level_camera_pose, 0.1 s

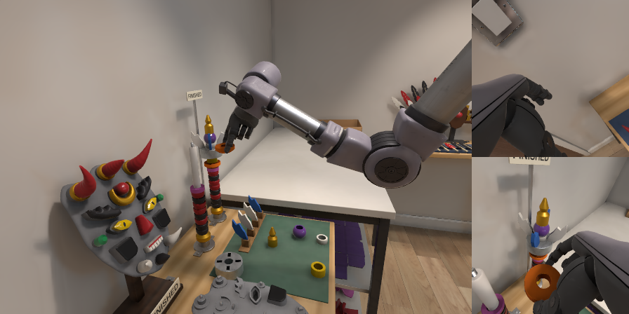R -37 189 707, -41 91 -6, -3 5 100, 34, tips 14 13 124, 23 78 125, 5 45 63, -12 42 56, -28 40 51. L -323 218 -53, 0 100 0, 94 0 -34, 96, tips 15 12 123, 26 -105 124, 5 -106 125, -16 -106 122, -40 -102 103. Base. Camera 500, -2 30 95, 100 6 0
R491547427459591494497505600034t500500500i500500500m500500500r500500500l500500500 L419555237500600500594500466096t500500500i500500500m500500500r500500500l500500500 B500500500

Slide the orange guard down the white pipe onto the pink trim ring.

R482536424459590487481506598018t503518498i499482497
